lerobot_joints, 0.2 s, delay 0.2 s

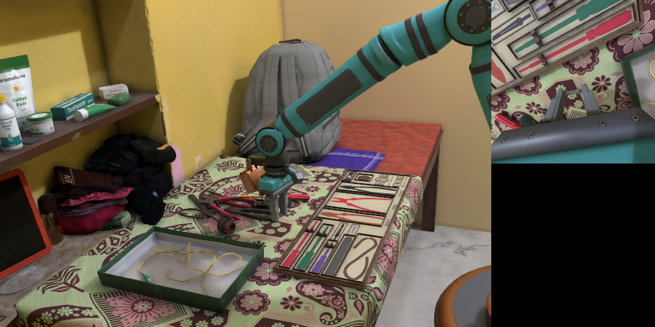R joints 36 16 112 0 53 16, 606 -390 76, 0 0 -100, 78 63 0, 32. Base. Camera 931 830 725, -18 -91 -36, -97 23 -8
{"j1.pos": 35.6, "j2.pos": 15.7, "j3.pos": 111.7, "j4.pos": 0.1, "j5.pos": 52.6, "j6.pos": 15.6, "grip.pos": 29, "forward.pos": 0.0, "left.pos": 0.0, "turn_left.pos": 0.0}

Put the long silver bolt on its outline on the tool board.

{"j1.pos": 42.5, "j2.pos": 11.8, "j3.pos": 114.4, "j4.pos": 0.2, "j5.pos": 53.7, "j6.pos": 22.3, "grip.pos": 26, "forward.pos": 0.0, "left.pos": 0.0, "turn_left.pos": 0.0}
